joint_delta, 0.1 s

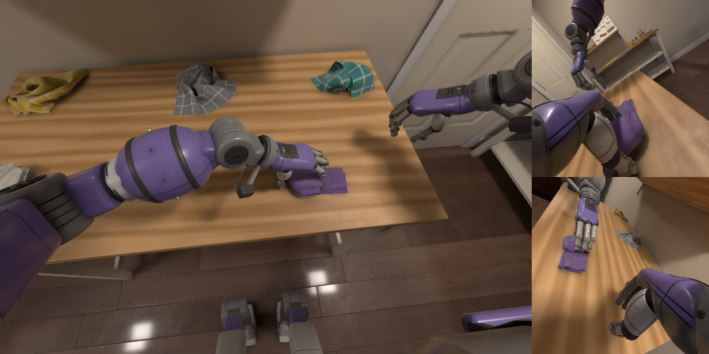R joints 120 82 -118 96 124 -43 -63, 441 -371 882, -1 0 -100, 58 82 0, 29, tips 15 25 124, 21 69 125, 4 69 125, -12 70 121. L joints 70 26 -76 105 62 -43 -17, 373 -115 825, 2 -23 -97, -8 97 -23, 78, tips 15 0 124, 21 -93 125, 4 -93 125, -13 -94 121. Torso joints 438. Base. Head -6 63. Camera 146 -6 1301, 45 -4 -89, -10 -100 0

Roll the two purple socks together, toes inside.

R500500500500500500500501t500500500m500501500 L499500500500501503498497t500497500i500503500m500503500r500503500 B500500500 E500499
